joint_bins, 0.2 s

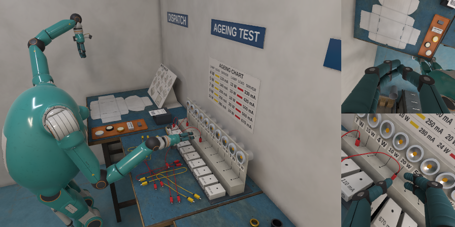R joints 25 7 20 109 23 -47 33, 614 -328 126, 97 5 -22, 18 -77 62, 24, tips 0 -21 145, 12 20 146, -12 20 146. L joints 22 131 7 75 -52 112 -91, 330 511 467, 0 0 -100, 0 -100 0, 0, tips 0 6 145, 12 -3 146, -12 -3 146. Torso joints 461. Base. Camera -40 -1202 824, 47 76 -45, 84 -54 -3

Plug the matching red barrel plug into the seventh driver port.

128 153 115 144 121 89 114 48 128 128 128 128 128 128 128 128 128 128 128 128 128 128 128 128 1 128 128 128 128 128 128 128 128 128 128 128 128 128
